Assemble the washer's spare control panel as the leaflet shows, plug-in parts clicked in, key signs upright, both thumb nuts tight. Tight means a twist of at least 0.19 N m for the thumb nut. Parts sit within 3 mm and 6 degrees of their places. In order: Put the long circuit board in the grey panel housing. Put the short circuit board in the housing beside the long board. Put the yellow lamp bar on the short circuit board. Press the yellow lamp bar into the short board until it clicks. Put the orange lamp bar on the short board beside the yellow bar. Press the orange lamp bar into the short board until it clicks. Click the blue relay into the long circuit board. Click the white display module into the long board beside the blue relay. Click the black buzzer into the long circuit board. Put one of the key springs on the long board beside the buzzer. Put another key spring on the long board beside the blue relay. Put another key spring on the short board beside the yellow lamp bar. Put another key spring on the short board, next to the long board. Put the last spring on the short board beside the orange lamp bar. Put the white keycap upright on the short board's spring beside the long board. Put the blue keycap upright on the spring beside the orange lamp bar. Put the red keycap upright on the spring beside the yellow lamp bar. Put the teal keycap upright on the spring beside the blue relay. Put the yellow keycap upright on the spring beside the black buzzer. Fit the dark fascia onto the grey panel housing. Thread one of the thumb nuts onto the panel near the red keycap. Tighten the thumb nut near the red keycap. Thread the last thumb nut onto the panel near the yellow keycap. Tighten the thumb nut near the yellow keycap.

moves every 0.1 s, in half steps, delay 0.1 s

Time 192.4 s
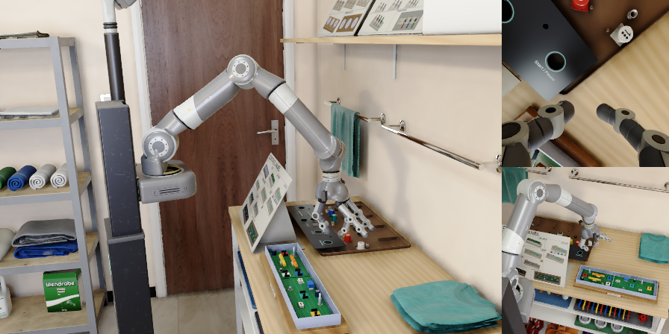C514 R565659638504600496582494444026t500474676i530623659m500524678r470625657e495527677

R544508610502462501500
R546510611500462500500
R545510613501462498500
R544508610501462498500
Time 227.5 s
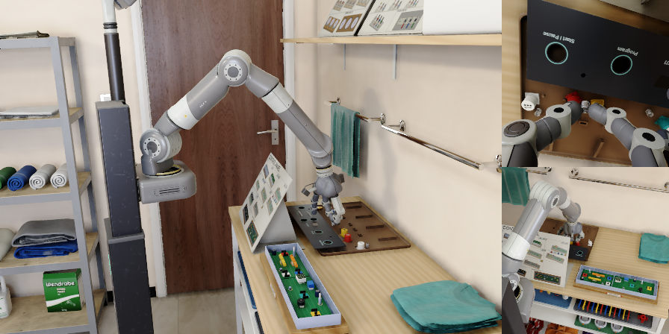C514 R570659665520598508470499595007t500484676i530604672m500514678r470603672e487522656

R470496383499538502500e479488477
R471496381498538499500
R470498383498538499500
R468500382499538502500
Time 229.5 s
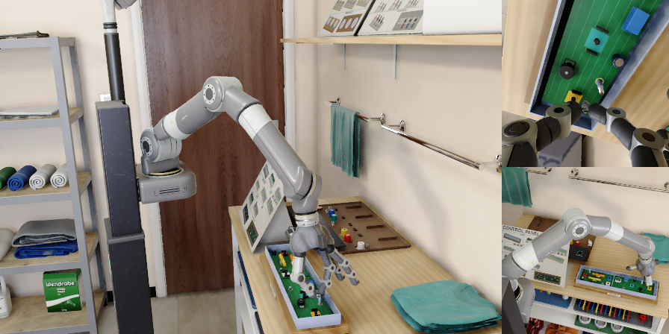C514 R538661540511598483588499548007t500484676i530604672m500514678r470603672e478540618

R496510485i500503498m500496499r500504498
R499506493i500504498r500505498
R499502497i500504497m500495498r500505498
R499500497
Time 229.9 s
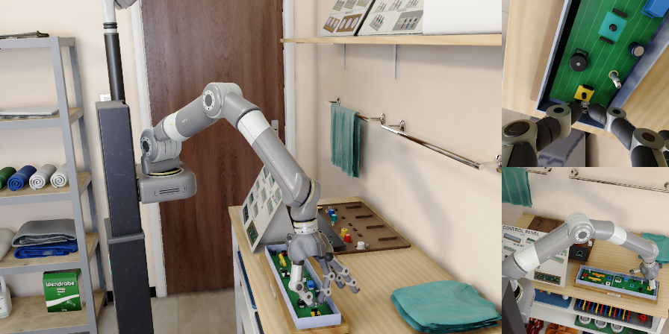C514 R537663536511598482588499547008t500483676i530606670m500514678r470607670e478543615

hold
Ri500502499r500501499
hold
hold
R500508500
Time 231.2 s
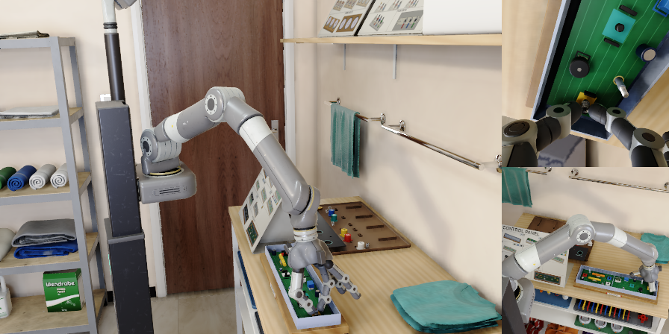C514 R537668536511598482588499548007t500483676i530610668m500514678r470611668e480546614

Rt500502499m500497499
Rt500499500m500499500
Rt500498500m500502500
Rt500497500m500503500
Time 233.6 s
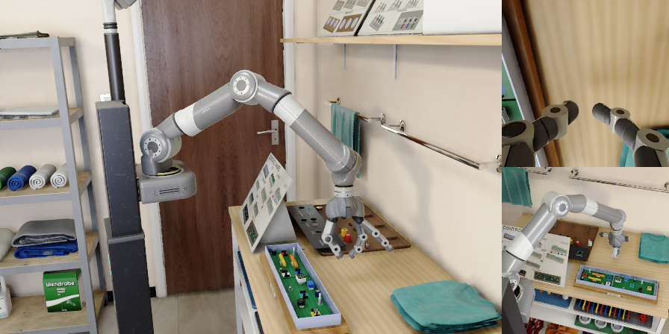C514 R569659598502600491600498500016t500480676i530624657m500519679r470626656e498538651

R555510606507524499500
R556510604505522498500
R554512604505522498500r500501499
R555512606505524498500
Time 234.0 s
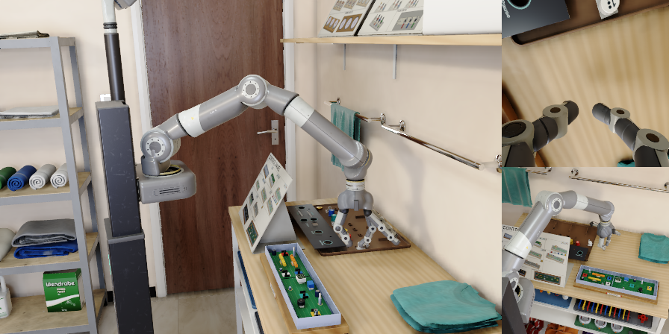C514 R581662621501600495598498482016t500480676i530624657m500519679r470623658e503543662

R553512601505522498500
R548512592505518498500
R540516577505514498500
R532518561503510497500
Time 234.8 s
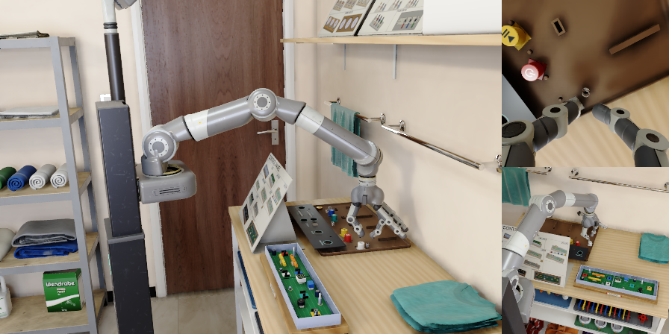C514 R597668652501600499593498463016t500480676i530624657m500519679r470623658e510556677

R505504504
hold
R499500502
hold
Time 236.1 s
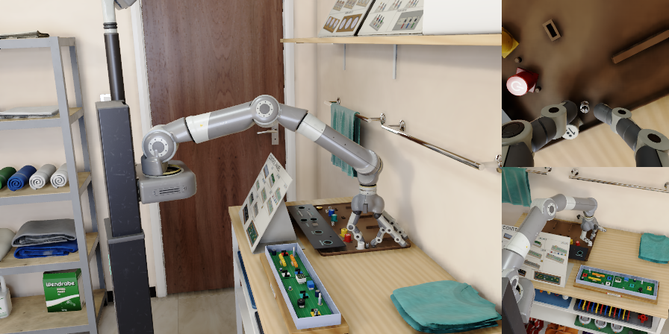C514 R598676653502600499593498463020t500478676i530624657m500521679r470623658e512562677

R500502500500502500500
hold
Rt500499500
Rt500504500m500494499
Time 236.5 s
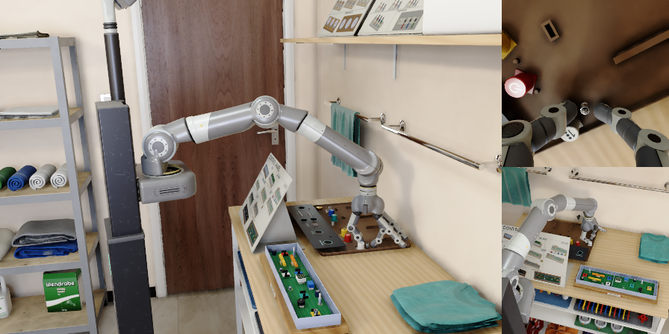C514 R598677653501600499593498462020t500478676i530624657m500521679r470623658e512563677

R500502500t500505500
Rm500494500
Rt500505500m500495500
Rt500505500m500495500
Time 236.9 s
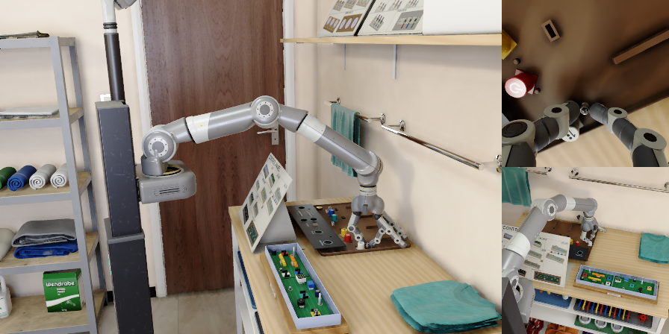C514 R598677653501600499593498462011t500481676i530624657m500515678r470623658e512563677

Rt500502499i500499501m500496498r500501499
Rt500504498i500493506m500493497r500497502
Rr500494505
Rt500506498i500492506m500493497r500494505
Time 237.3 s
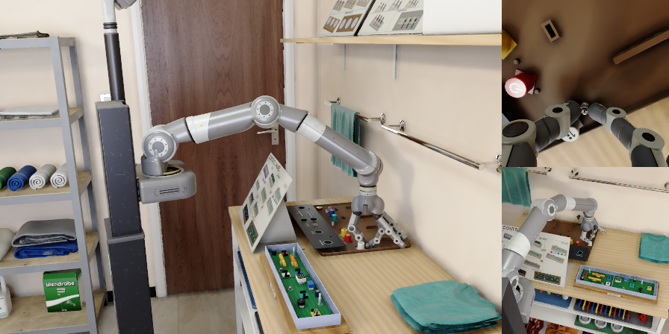C514 R598677653501600499593498462008t500482676i530621660m500514678r470619662e512563677

Ri500492506r500497502
Ri500492506r500498501
Ri500492505
hold
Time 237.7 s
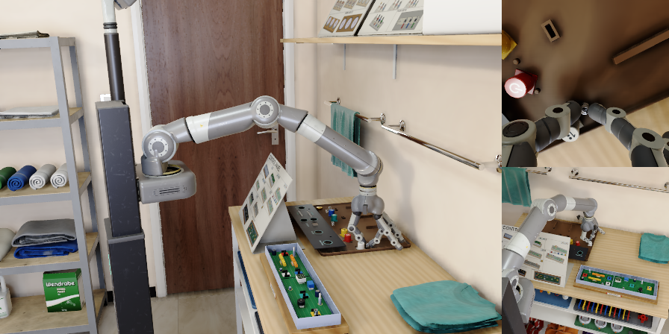C514 R598677653502600499593498462008t500483676i530611668m500513678r470610669e512563677

R500500500i500496503r500504497
R500486500i500495503
R499468497500498500500
R488444483500494500500i500499500
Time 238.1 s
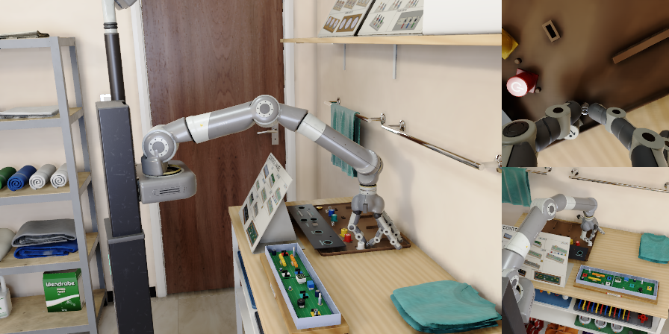C514 R598675653502600499593498463007t500483676i530604672m500514678r470608670e512562677

R475434464500490500500i500499500r500504497
R454450433500482500500
R434474408501474503500e475444458
R428486397501472503500
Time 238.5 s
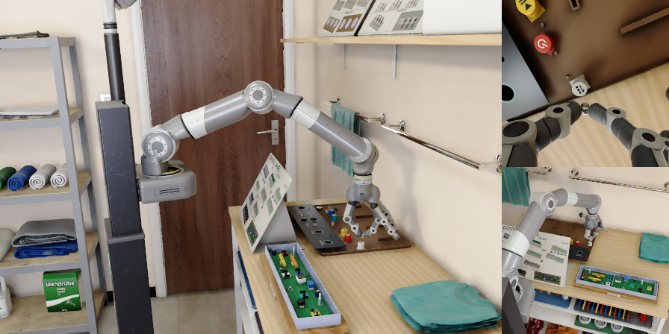C514 R590664642502600499596498473007t500483676i530602672m500514678r470608670e507549674

R428486397500472500500
R427486399500470500500
R428486397499470502500
R428488397499472502500
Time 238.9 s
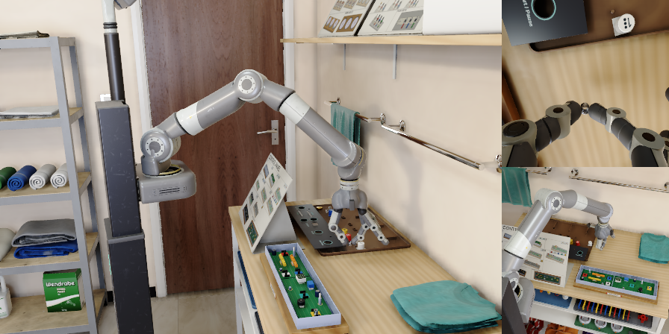C514 R574660619502600500600498497007t500483676i530602672m500514678r470608670e501538661

R428490397501472503500
R426494396501472503500
R426498396499472502500
R426498396499470502500
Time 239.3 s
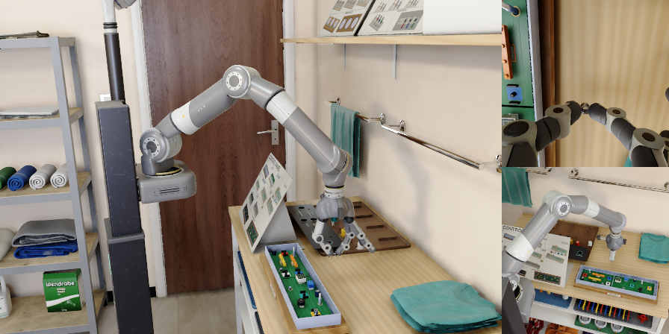C514 R558659596501600500598499519007t500483676i530602672m500514678r470608670e493533646

R427498399499472502500
R430500402500474500500
R436504409500476500500
R445508422500482500500
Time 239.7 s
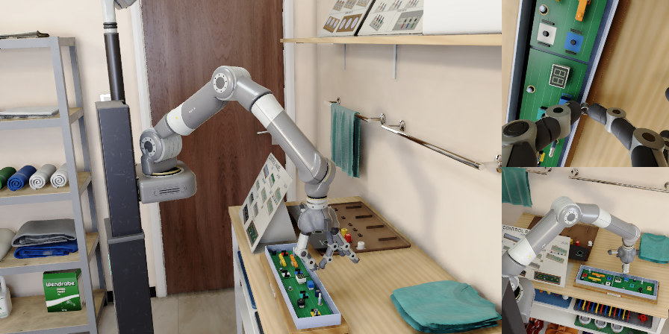C514 R542659574501600501592499540007t500483676i530602672m500514678r470608670e485533632

R458514439500488500500
R471518458
R482518472497498501500
R490510484
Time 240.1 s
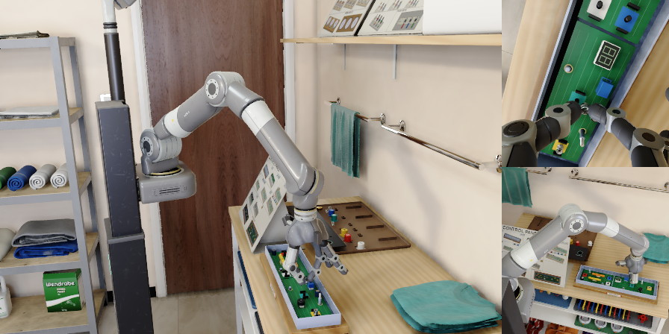C514 R533662561501600501588499547007t500483676i530602672m500514678r470608670e480536623

R493506492
R495504496
hold
hold
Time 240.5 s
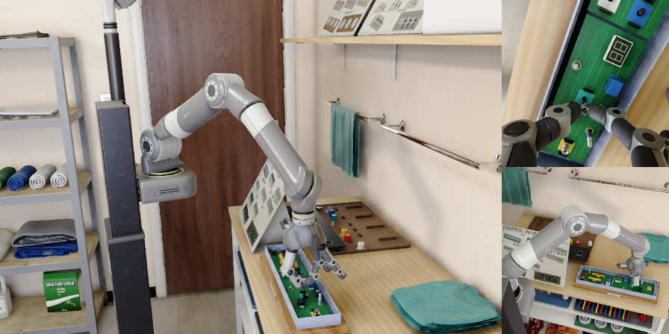C514 R532663560500600500588500547007t500483676i530602672m500514678r470608670e480537621

R500500500
hold
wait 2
R500508500
R500518500
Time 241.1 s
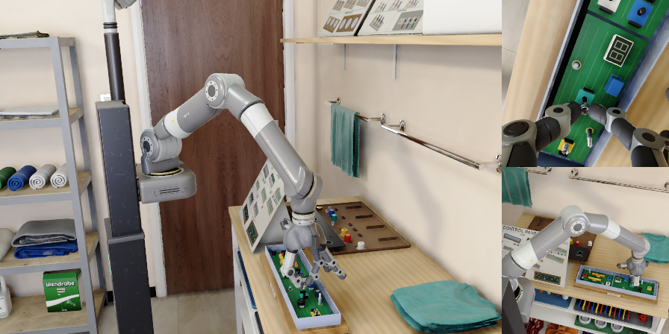C514 R532664559500600500588500547007t500483676i530602672m500514678r470608670e480537621

R500520500
R500516500
R498512499501500498500
R498508499
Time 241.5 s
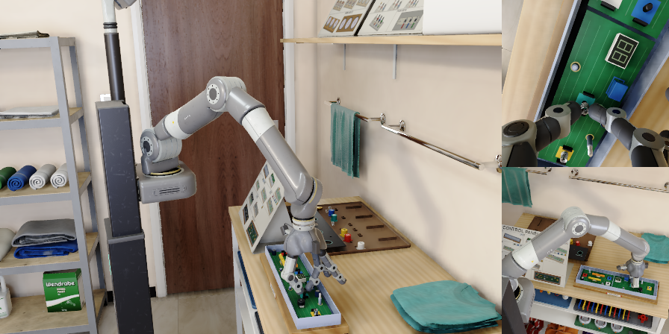C514 R532668559501600500588499547007t500483676i530602672m500514678r470608670e481539620

hold
R501500503
hold
hold
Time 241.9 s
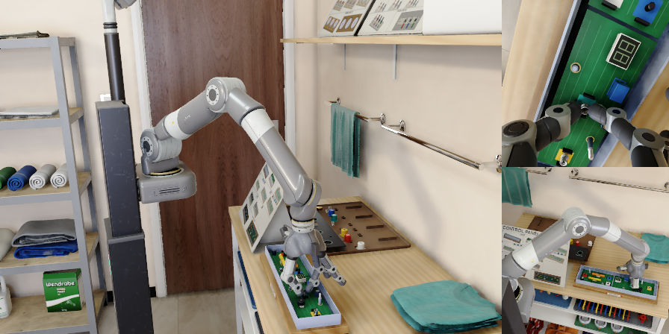C514 R532668559501600500588499547007t500483676i530602672m500514678r470608670e481540620

R500500500t500503499m500494498r500503498
Rt500501500m500498500r500501499
Rt500499500m500501500r500501500
Rt500498500m500502500
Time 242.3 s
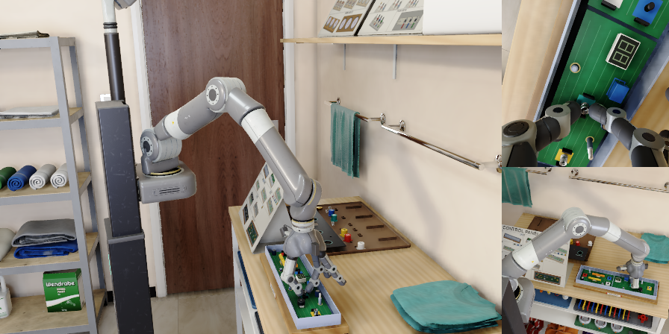C514 R532669559501600500588499547009t500482676i530602672m500514678r470607671e481540620

Rt500497500m500503500
Rr500500501
Ri500504498m500502500r500502499
Ri500513492r500510493
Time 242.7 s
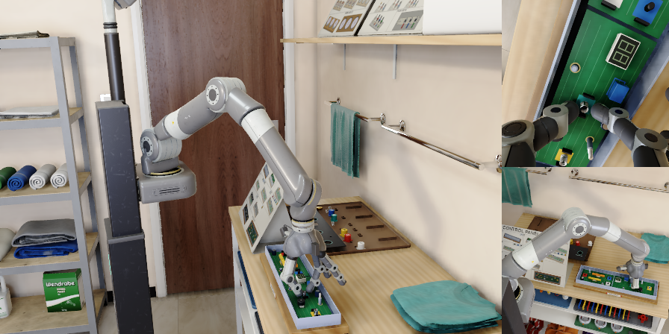C514 R532669559501600500588499547014t500480676i530602672m500517679r470608670e481540620

R500498500i500517489r500513490
R500484500i500514490
R501468503i500510492r500508493
R505452522500504500500i500506495
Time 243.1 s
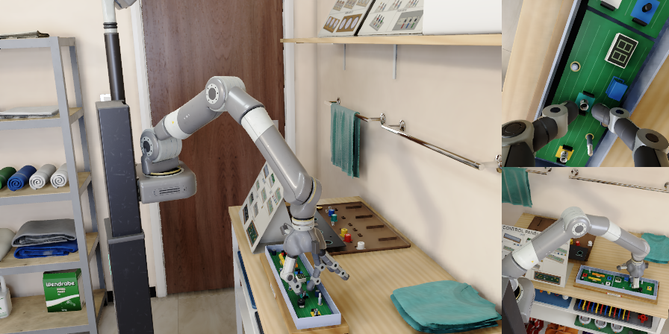C514 R532666559501600500588499547015t500479676i530619661m500518678r470619662e480539620

R512448545500512500500r500505496
R523466579499520502500i500502498
R533490607501526503500
R537502620502528501500e527474576
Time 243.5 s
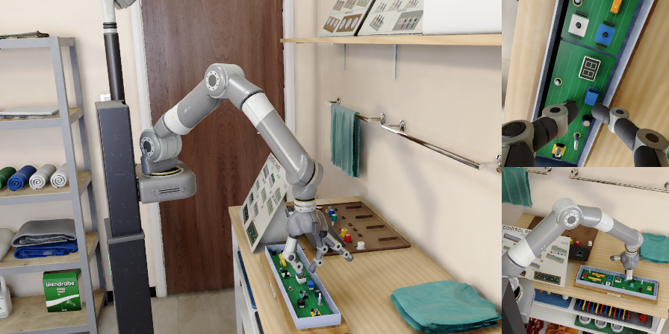C514 R536658573501600500593499537015t500479676i530624658m500518678r470624658e480530628

R536504620500530500500
R535502621500530500500
R536502620502528501500
R536500618502528501500
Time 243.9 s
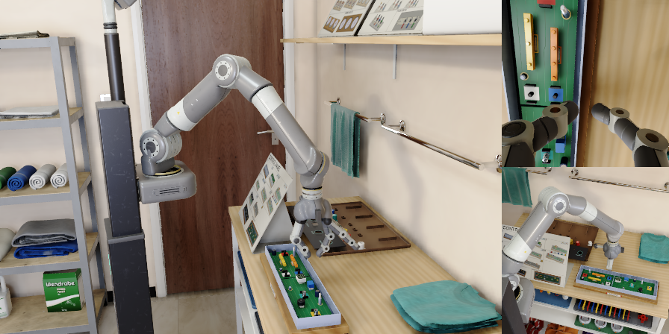C514 R544658600502600500599499514015t500479676i530624657m500518678r470625657e485525646

R536500620500530500500
R536500620500530500500
R535500621500528500500
R534500619500528500500
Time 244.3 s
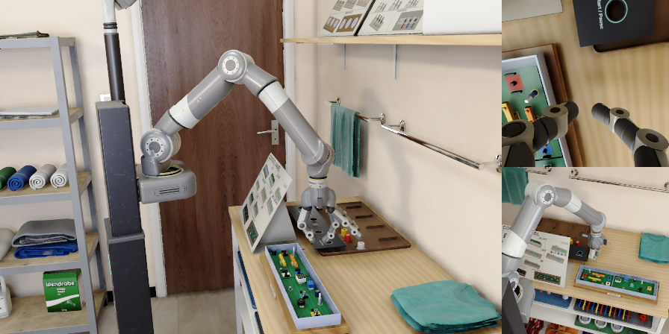C514 R552659626501600500600499491015t500479676i530624657m500518678r470625657e489522662

R536500620500530500500
R536502620500530500500
R537504620502528501500
R537506618500528500500
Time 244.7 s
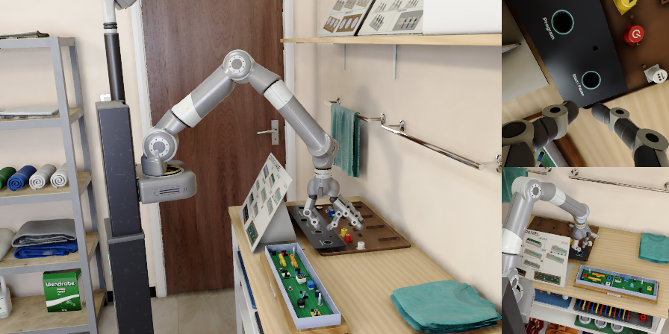C514 R559659650501600499596498471015t500479676i530624657m500518678r470625657e491523680

R534510619501528498500
R534512619501530498500
R536516615500528500500
R535518611500526500500
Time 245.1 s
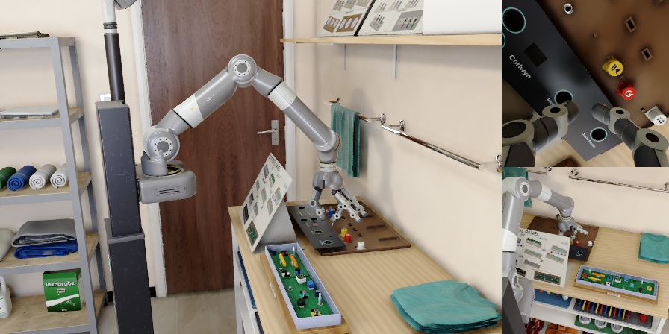C514 R568661680501600499585498447015t500479676i530624657m500518678r470625657e493528696

R531520602501524498500
R523520585501518498500
R518520566501510498500
R514518546501504498500
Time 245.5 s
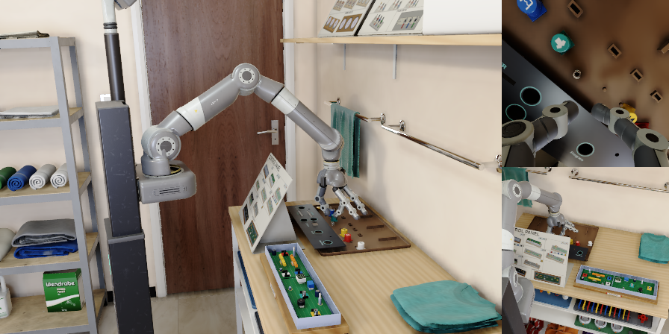C514 R574666701501600498575498434015t500479676i530624657m500518678r470625657e494536709

R510516531
R505512518
R502506510
R500502504
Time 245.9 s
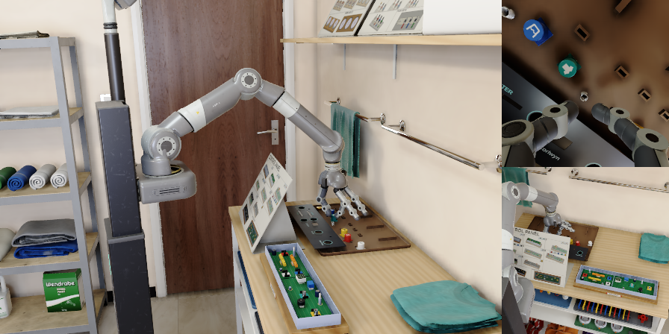C514 R576669707501600499575498433015t500479676i530624657m500518678r470625657e495541713

hold
R502500501
hold
hold
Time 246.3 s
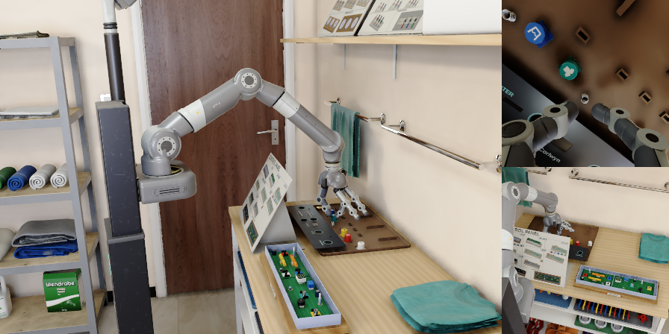C514 R576669708502600499575498433015t500479676i530624657m500518678r470625657e496541713

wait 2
R500514500t500498500m500503500
R500528500
R500532500
R500528500
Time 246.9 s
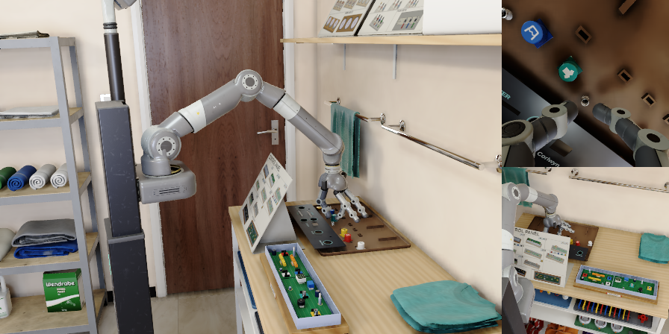C514 R576672707501600499575498434018t500478676i530624657m500520678r470625657e497543713

R500520500
R500512500
hold
hold
